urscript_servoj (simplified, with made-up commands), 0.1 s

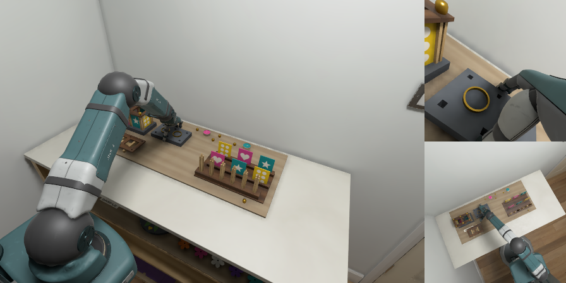R joints -21 55 79 7 19, 709 274 28, -2 20 -98, 100 10 0, 96, tips 16 -13 123, 21 107 124, 4 105 126. Torso joints 604. Base. Camera -7 -368 724, 69 39 -62, 52 -85 4
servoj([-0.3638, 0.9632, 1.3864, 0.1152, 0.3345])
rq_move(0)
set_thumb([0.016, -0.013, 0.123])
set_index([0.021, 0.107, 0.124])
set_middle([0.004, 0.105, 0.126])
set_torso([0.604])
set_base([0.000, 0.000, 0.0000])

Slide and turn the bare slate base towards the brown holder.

servoj([-0.3581, 0.9337, 1.4367, 0.1142, 0.2362])
rq_move(19)
set_thumb([0.015, 0.006, 0.126])
set_index([0.020, 0.094, 0.128])
set_middle([0.004, 0.098, 0.126])
set_base([0.000, 0.000, 0.0002])
